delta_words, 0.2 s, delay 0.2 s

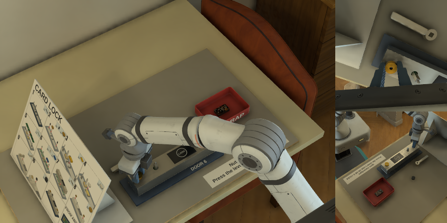R -130 1387 852, 0 100 0, 45 0 89, 23. Camera 2261, -3 79 62, 100 3 0

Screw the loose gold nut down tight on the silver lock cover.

R right 1 cw 57 close 9
